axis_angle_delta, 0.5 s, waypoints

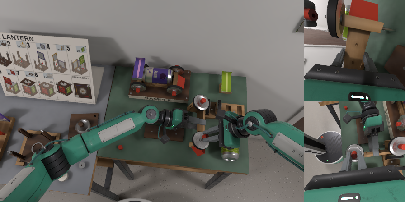R 400 -361 157, 10 59 -80, 99 -17 1, 17. L 478 -357 59, -16 -93 -34, 6 33 -94, 51. Camera 142 -183 1046, 42 0 -91, -9 -100 -4

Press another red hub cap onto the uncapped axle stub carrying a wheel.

right position: -0.1 0.4 -1.2; rotation: -0.99 0.14 -0.03 16.3; gripper: 0.0
left position: 0.0 0.0 0.0; rotation: -0.72 -0.69 0.05 0.2; gripper: 4.1
